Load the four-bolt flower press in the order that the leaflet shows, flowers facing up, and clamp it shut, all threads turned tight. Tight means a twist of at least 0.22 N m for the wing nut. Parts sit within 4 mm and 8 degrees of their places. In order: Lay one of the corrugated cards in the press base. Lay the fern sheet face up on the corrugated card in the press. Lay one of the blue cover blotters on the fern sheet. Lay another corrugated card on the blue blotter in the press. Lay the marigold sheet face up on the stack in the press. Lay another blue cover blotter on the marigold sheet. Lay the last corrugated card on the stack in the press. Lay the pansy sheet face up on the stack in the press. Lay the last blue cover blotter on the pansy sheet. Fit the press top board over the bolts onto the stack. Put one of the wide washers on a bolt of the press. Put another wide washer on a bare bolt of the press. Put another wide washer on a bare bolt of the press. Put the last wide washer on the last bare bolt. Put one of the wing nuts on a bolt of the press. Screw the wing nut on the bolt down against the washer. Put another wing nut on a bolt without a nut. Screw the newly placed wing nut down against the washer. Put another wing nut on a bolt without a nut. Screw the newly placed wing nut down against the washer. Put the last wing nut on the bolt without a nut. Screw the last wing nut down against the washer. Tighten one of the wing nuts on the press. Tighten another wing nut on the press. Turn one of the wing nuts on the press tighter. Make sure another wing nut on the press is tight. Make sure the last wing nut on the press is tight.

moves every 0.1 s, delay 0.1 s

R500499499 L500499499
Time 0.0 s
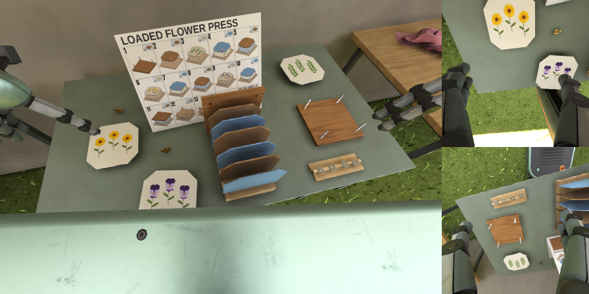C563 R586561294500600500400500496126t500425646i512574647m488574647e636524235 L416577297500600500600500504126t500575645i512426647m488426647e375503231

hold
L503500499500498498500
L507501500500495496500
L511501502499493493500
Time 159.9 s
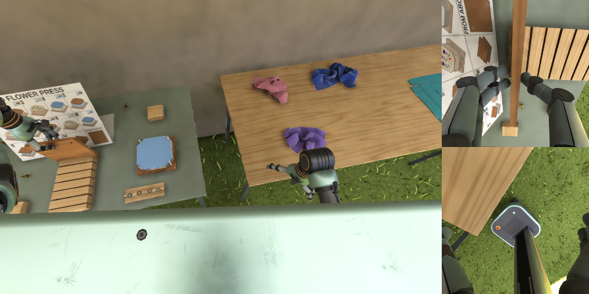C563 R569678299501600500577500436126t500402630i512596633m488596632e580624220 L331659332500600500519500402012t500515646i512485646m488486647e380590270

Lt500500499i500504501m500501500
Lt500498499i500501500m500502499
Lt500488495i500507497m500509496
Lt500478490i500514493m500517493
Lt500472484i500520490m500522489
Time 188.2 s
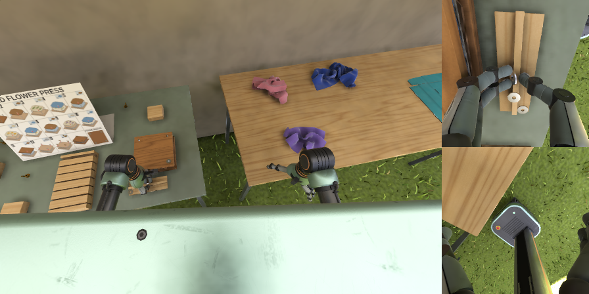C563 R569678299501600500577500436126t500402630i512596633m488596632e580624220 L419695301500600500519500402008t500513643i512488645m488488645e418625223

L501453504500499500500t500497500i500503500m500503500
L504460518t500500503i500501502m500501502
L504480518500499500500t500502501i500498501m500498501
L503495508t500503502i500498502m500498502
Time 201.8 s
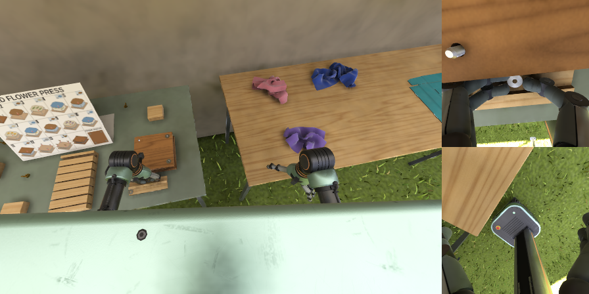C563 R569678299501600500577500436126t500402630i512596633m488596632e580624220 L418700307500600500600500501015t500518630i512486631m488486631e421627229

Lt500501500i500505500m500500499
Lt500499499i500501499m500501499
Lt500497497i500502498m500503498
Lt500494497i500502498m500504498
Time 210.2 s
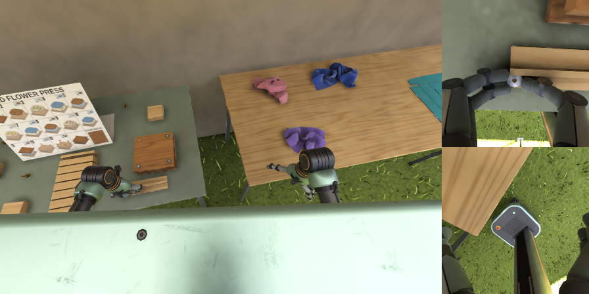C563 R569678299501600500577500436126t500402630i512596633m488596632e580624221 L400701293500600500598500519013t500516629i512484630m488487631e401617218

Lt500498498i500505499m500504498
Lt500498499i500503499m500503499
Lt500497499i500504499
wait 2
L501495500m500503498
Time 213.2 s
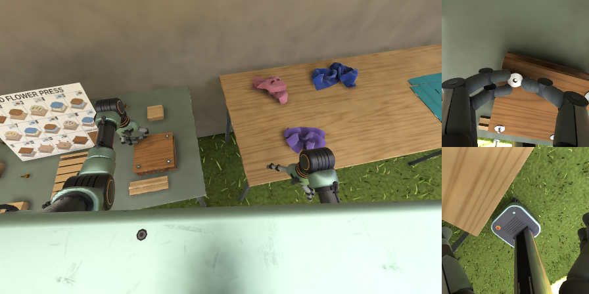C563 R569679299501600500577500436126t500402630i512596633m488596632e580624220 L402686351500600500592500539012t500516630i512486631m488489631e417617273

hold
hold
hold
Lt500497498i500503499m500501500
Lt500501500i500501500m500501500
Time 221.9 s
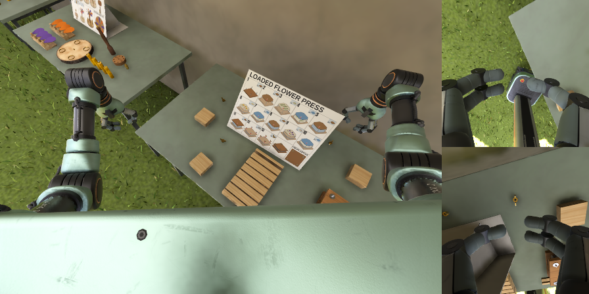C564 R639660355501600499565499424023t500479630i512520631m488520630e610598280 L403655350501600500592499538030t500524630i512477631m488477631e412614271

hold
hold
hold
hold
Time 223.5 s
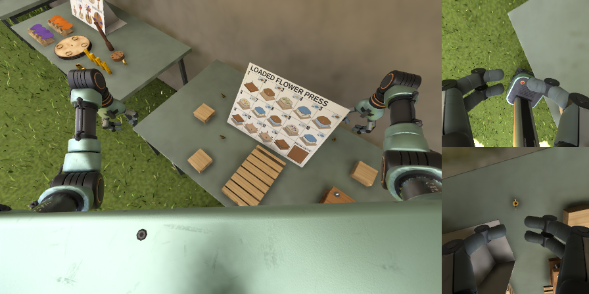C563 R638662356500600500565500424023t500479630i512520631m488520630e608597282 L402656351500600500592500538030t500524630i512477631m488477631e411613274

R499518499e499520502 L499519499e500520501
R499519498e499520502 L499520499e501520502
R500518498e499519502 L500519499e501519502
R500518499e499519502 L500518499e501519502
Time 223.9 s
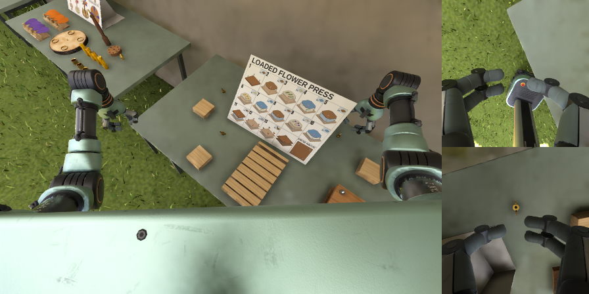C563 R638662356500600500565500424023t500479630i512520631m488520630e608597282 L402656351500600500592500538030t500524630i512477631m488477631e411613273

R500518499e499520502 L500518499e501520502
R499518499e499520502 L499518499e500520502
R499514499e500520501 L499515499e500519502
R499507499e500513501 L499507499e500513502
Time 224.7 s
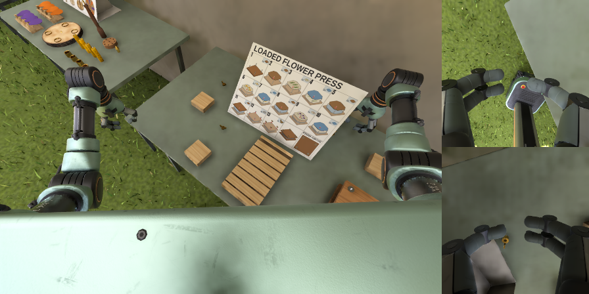C563 R638660356500600500565500424023t500479630i512520631m488520630e608598282 L402654351500600500592500538030t500524630i512477631m488477631e410614274

hold
R487499494501513503500
R474498490501527507500
R470497487500531508500
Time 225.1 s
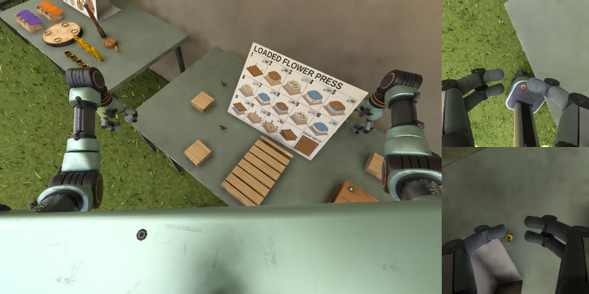C563 R634660354497600501554502416023t500479630i512520631m488520630e608599280 L402654351500600500592500538030t500524630i512477631m488477631e410614273

R471498488499529508500
R481499493499518506500
hold
hold
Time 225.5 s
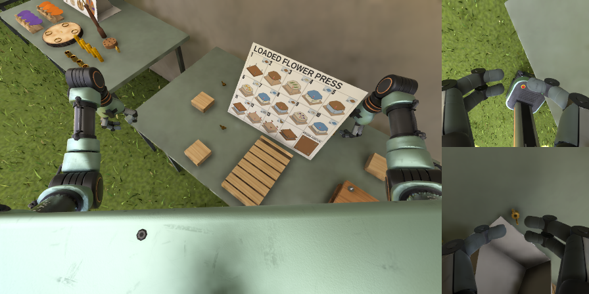C563 R625660351488599503524505403023t500479630i512520631m488520630e610603273 L402654351500600500592500538030t500524630i512477631m488477631e410614274

R500499499500500500500
hold
hold
hold
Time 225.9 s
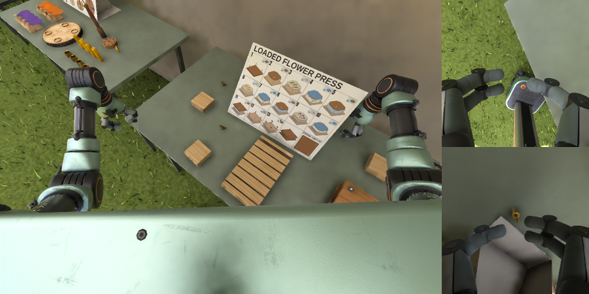C563 R624660351488599502523505403023t500479630i512520631m488520630e610603273 L402654351500600500592500538030t500524630i512477631m488477631e410614274

hold
R499510500499513500500t500498500i500502500m500502500
R498520500498525501500
R497523499498519501500
R496522499499508500500
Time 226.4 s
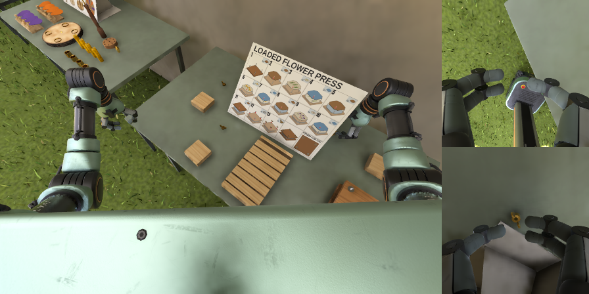C563 R624663351488599503510504401025t500478630i512521631m488521630e609604273 L402654351500600500592500538030t500524630i512477631m488477631e410614274

R497516500
R498509500
R499503499
hold
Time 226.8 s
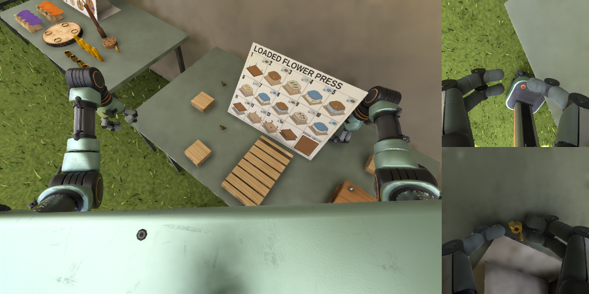C563 R623672352488599503498503400027t500477630i512522631m488522630e606605274 L402654351500600500592500538030t500524630i512477631m488477631e410614274

hold
hold
Rt500506500i500496501m500495501
Rm500495501
Ri500495501m500495500
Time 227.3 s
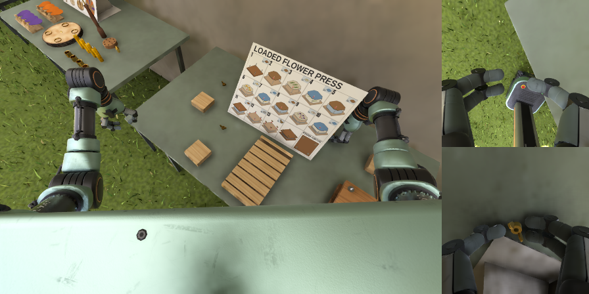C563 R623672352488599503498503400023t500480630i512520630m488520631e606606274 L402654351500600500592500538030t500524630i512477631m488477631e410614274

Rt500503499i500495500m500494499
Rt500502500i500495500m500494499
Rt500502500i500495500m500495500
Rt500503500i500495500m500495500
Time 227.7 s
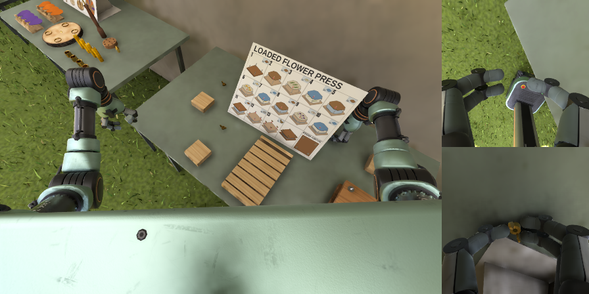C563 R623672352488599503498503400012t500484629i512514630m488513630e606606274 L402654351500600500592500538030t500524630i512477631m488477631e410614274

Rt500504500i500495500m500495500
Rt500504500i500495500m500495500
Rt500499500i500495501m500500499
Ri500495500m500501499
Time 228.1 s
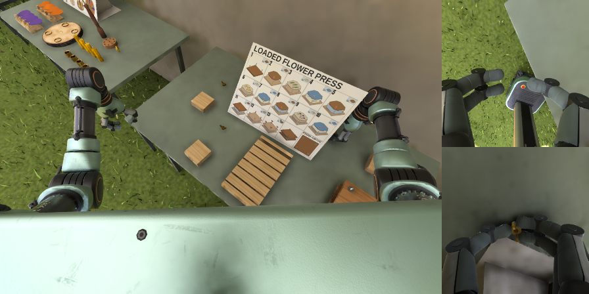C563 R623672352488599503498503400006t500486630i512509630m488510631e606606274 L402654351500600500592500538030t500524630i512477631m488477631e410614274

Rt500502499i500500499m500497499
Rt500505498i500500499m500495499
Rt500506497
Rt500504498
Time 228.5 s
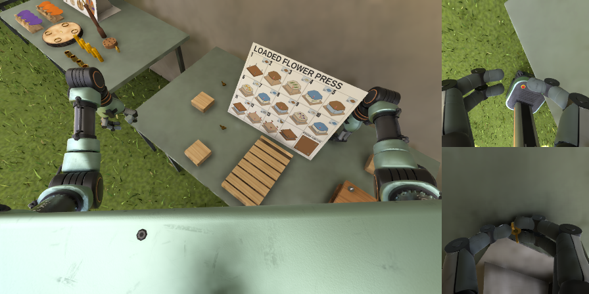C563 R623672352488599503498503400005t500486630i512507630m488510631e606606274 L402654351500600500592500538030t500524630i512477631m488477631e410614274

Ri500499499m500496498
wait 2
R501494499t500504498
R502488499
R508479499
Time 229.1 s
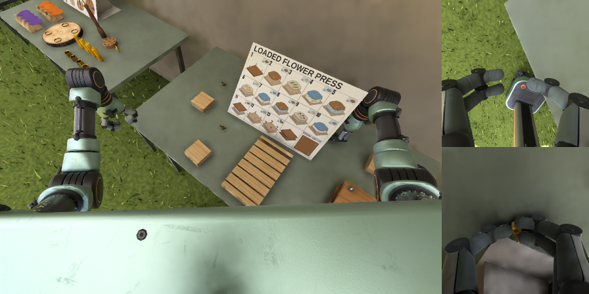C563 R623671352488599503498503400004t500487629i512507630m488510631e606605274 L402654351500600500592500538030t500524630i512477631m488477631e410614274

R516472499i500498499
R530468499m500495498
R543468500
R549469501m500495497
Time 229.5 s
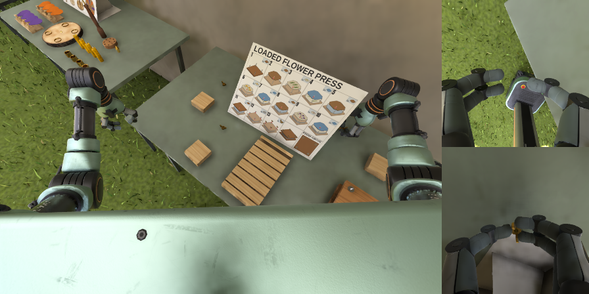C563 R631661352488599503498503400004t500487629i512507630m488510631e612600275 L402654351500600500592500538030t500524630i512477631m488477631e410614274

R546471501
R527482499
R508492499
Rt500505497
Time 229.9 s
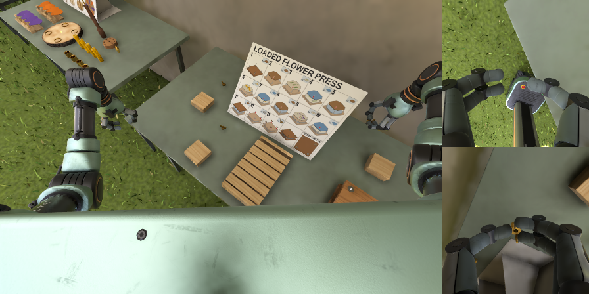C563 R649650352487599503498503400004t500487629i512507630m488510631e615589282 L402654351500600500592500538030t500524630i512477631m488477631e410614274

hold
hold
B501506494
B502517483
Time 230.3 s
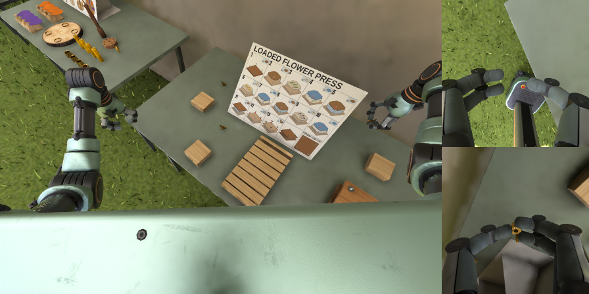C563 R649649353488599503498503400004t500487629i512507630m488510631e616589282 L402654351500600500592500538030t500524630i512477631m488477631e410614274

R498498498 B504529471
B506540461
B507549452
B509556444
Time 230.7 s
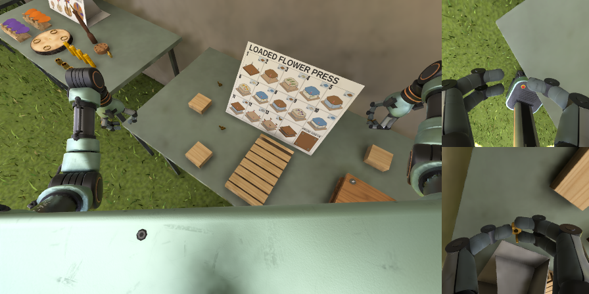C563 R648650353488599503498503400004t500487629i512507630m488510631e614590282 L401654351500600500592500538030t500524630i512477631m488477631e409614274

B510561439
B511563436
B511564435
B511563436
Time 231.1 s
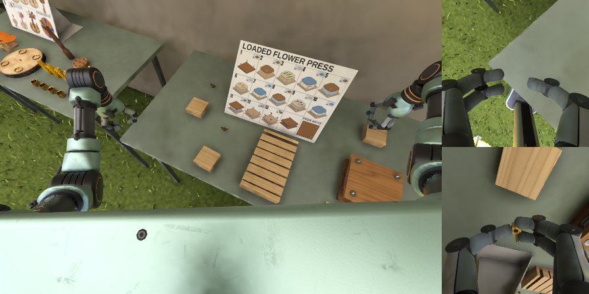C563 R649650353488599503498503400004t500487629i512507630m488510631e615589282 L402654351500600500592500538030t500524630i512477631m488477631e410614274

B510558441
B509552447
B507545454
B505535464
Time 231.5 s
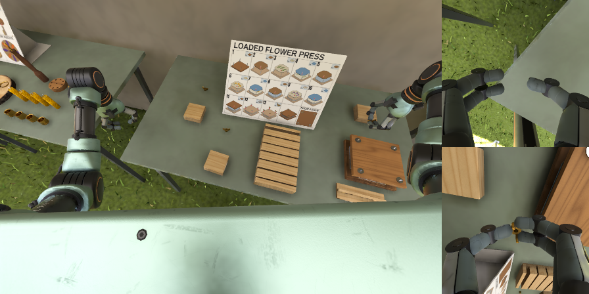C563 R649649353488599503498503400004t500487629i512507630m488510631e617589282 L402654351500600500592500538030t500524630i512477631m488477631e411614274

B503524475
B502513486
hold
hold
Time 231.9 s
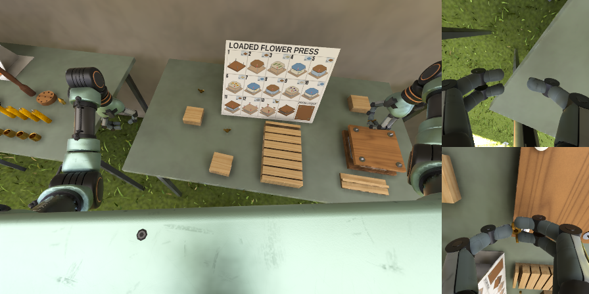C563 R649649352488599503498503400004t500487629i512507630m488510631e617589282 L402654351500600500592500538030t500524630i512477631m488477631e412614274

hold
hold
hold
hold
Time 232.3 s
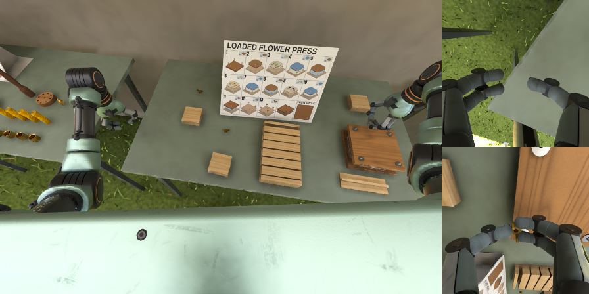C563 R649650352488599503498503400004t500487629i512507630m488510631e615589282 L402654351500600500592500538030t500524630i512477631m488477631e410614274

hold
Rt500504498i500498498
hold
hold
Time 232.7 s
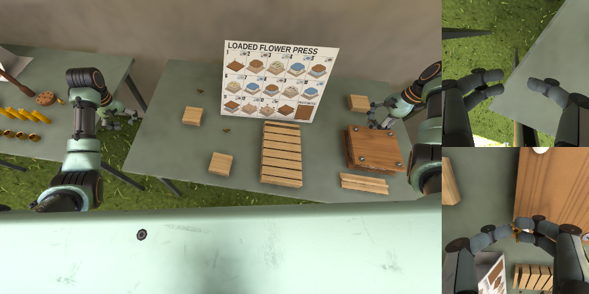C563 R649650352488599503498503400004t500487629i512507630m488510631e616589282 L402654351500600500592500538030t500524630i512477631m488477631e410614274

R497498499502480499500
R494497499505460498500
R493497499505454498500
R494497498505452498500
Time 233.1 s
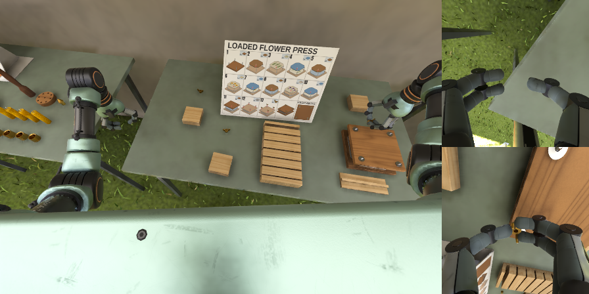C563 R648650353488599503518505402004t500487629i512507629m488510631e615590281 L402654351500600500592500538030t500524630i512477631m488477631e410614274

R494496499505452498500
R494496499505452498500
R494497499505452498500
R494497499505451498500
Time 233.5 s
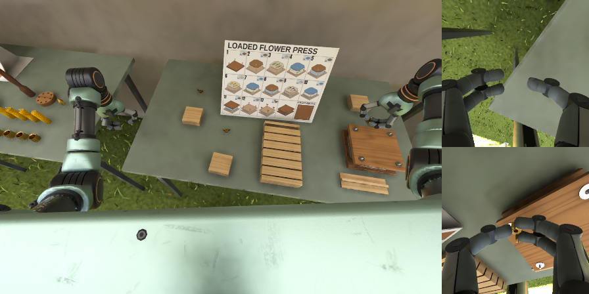C563 R646648353490599502583510445004t500487629i512507629m488510631e615591280 L402654351500600500592500538030t500524630i512477631m488477631e410614274

R494497499504453498500i500498499m500494496
R494497499504452498500
R494497499504451498500
R494497499504452498500
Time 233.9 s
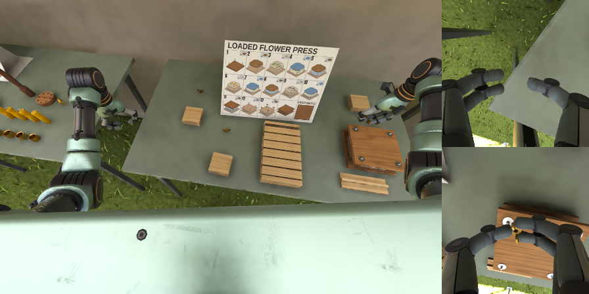C563 R644648353491600502599509505004t500487629i512507629m488510631e615593279 L402654351500600500592500538030t500524630i512477631m488477631e410614274

R494498499504452498500
R494498499503452499500
R495499499503453499500
R495499500503452498500
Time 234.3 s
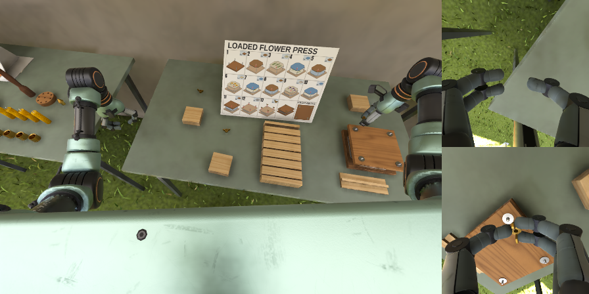C563 R641647353493600502564503577004t500487629i512507629m488510631e615594278 L402654351500600500592500538030t500524630i512477631m488477631e410614274

R495500499503452498500
R494500499502452498500
R495500499502452498500
R495500499502453499500
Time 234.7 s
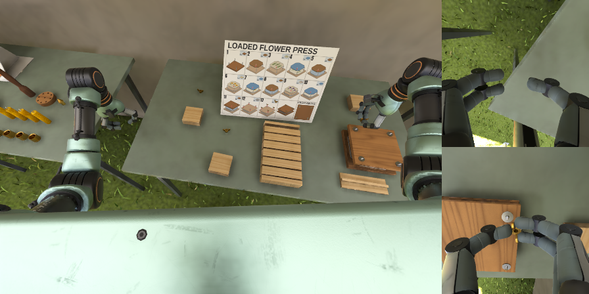C563 R639648353495600501497499600004t500487629i512507629m488510631e614595277 L402654351500600500592500538030t500524630i512477631m488477631e410614274

R496500499502452499500
R496501499502452499500
R496502499502451498500
R496502499502452498500
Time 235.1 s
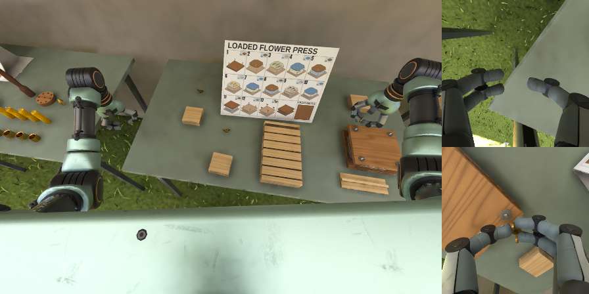C563 R637649353496600501432497573004t500487629i512507629m488510631e614596277 L402654351500600500592500538030t500524630i512477631m488477631e410614274

R496503499501452499500
R496504499501451499500
R496503499501452499500
R497503499501452499500
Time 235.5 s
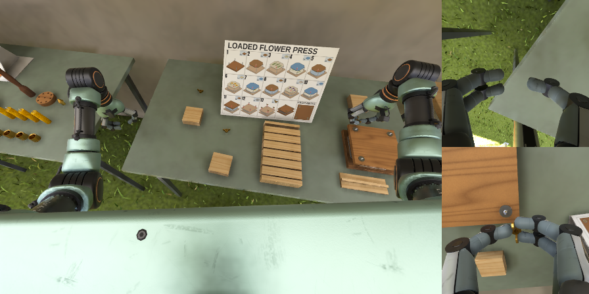C563 R636650353497600501400497509004t500487629i512507629m488510631e612597277 L402654351500600500592500538030t500524630i512477631m488477631e410614274

R497503499500452499500
R497504499500452498500
R496503499501452499500
R496503499500455499500
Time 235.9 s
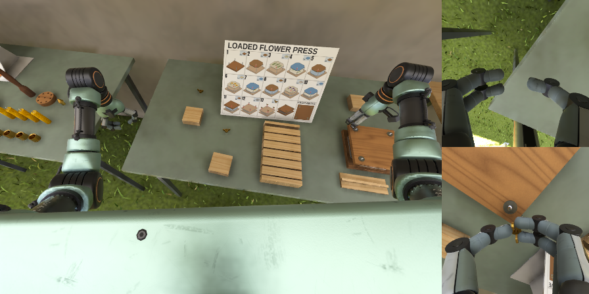C563 R635652353499600500419499442004t500487629i512507629m488510631e611599277 L402654351500600500592500538030t500524630i512477631m488477631e410614274

R498501499500473499500
R499500499
R500499499500498500500
hold
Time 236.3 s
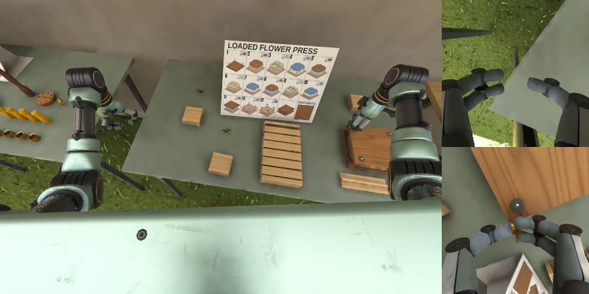C563 R634654353500600500451500413004t500487629i512507629m488510631e611600277 L402654351500600500592500538030t500524630i512477631m488477631e410614274

hold
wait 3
R500498498
hold
hold
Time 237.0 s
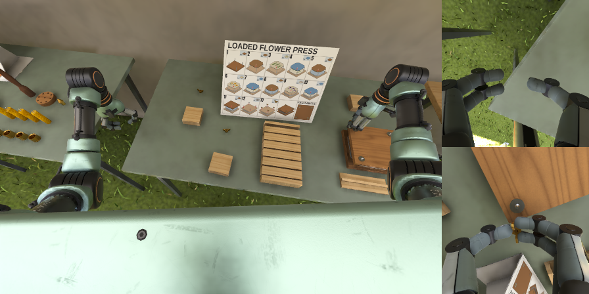C563 R634654353500600500451500413004t500487629i512507629m488510631e611599277 L402654351500600500592500538030t500524630i512477631m488477631e410614274

hold
R510497486500501500500
R520496473
R525496467501502500500
R525497467
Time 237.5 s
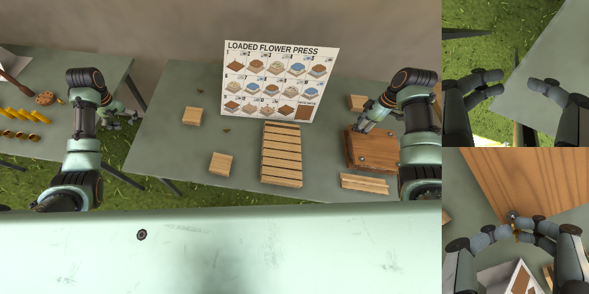C563 R639653347500600500450500413004t500487629i512507629m488510631e616598271 L402654351500600500592500538030t500524630i512477631m488477631e411614273

R525496467500502500500
R523497470
R517504477500501501500
R511511484500501501500
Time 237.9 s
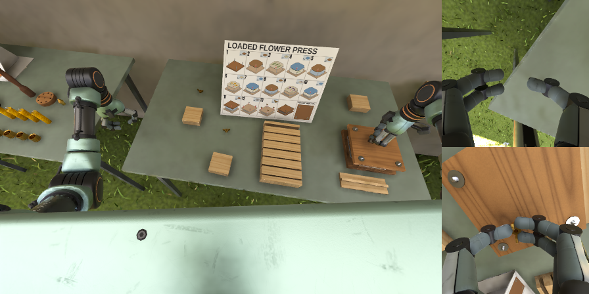C563 R648652336501600500448500414004t500487629i512507629m488510631e626590258 L402654351500600500592500538030t500524630i512477631m488477631e410614274

R505512492
R501510497
R499506499
hold
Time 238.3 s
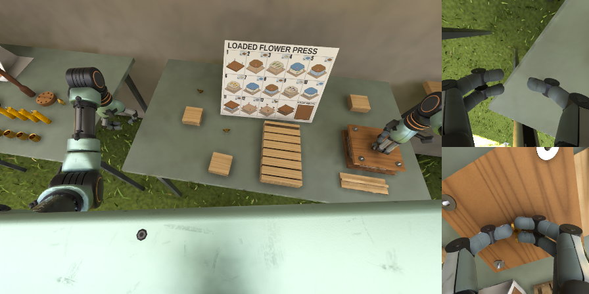C563 R653657330499600500447500415004t500487629i512507629m488510631e627589255 L402654351500600500592500538030t500524630i512477631m488477631e410614274

hold
hold
Rt500502499i500499500m500497498
Rt500500501i500499500m500499500
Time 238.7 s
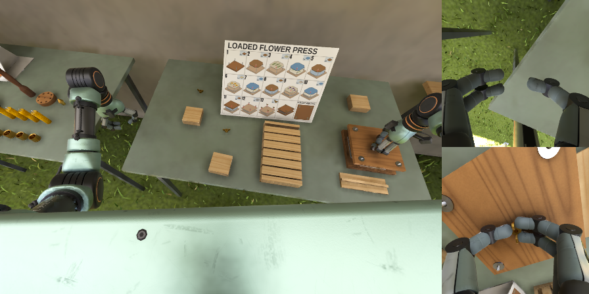C563 R653658330500600500447500415004t500487629i512507629m488510630e627590255 L402654351500600500592500538030t500524630i512477631m488477631e410614274

Rt500498500i500502500m500501500
Rt500497500i500503500m500503500
Rt500496500i500505500m500504500
Rt500492500i500510500m500509500
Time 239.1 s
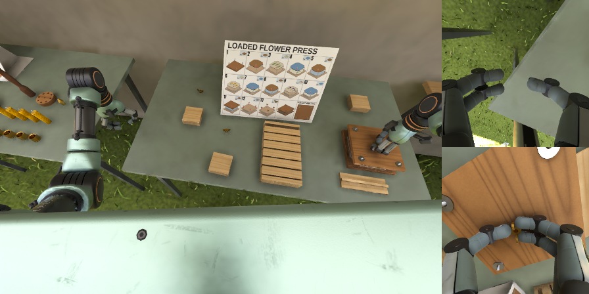C563 R653658330500600500447500415007t500485629i512508629m488511631e627590255 L402654351500600500592500538030t500524630i512477631m488477631e410614274

Rt500486500i500518501m500516500
Rt500489500
Rm500509500
hold
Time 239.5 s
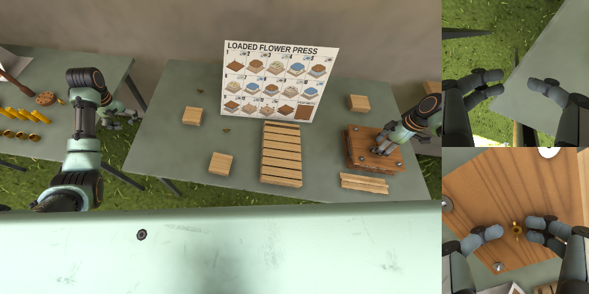C563 R653658330500600500447500415034t500473630i512523630m488524631e627590255 L402654351500600500592500538030t500524630i512477631m488477631e410614274

R499492498
R500480498i500501500
R500472498
R499470499
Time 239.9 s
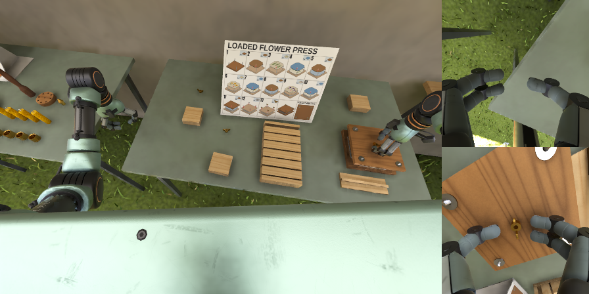C563 R653654330500600500447500415040t500471630i512528631m488528631e629587254 L402654351500600500592500538030t500524630i512477631m488477631e410614274

R499476499
R499488499
hold
hold
